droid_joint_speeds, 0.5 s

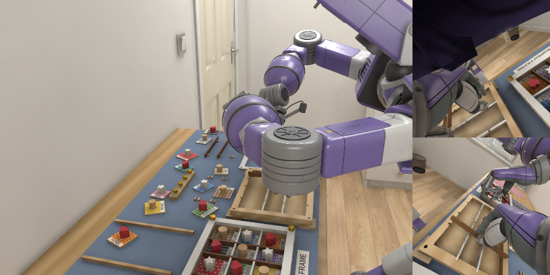R joints -41 144 62 121 114 -33 -22, 376 11 57, -9 1 -100, -2 100 1, 0, tips 15 40 125, 23 54 125, 5 53 126, -10 44 55. L joints 120 45 -90 112 125 -104 -109, 351 154 85, 0 0 -100, 100 -2 0, 12, tips 15 -33 125, 23 -60 125, 7 -60 125, -10 -40 66. Torso joints 369. Base. Camera 280 935 531, 29 -88 -37, -95 -30 -5

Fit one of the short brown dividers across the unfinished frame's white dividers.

[-0.13, -0.04, 0.07, -0.04, 0.07, -0.01, -0.22, 1.00, 0.000, 0.000, 0.000, 0.000, 0.000, 0.000, 0.000, 0.000, 0.000, 0.000, 0.000, 0.000, 0.00, 0.00, 0.00, 0.00, 0.00, 0.00, 0.00, 0.88, 0.000, 0.000, 0.000, 0.000, 0.000, 0.000, 0.000, 0.000, 0.000, 0.000, 0.000, 0.000, 0.000, 0.000, 0.000, 0.000]
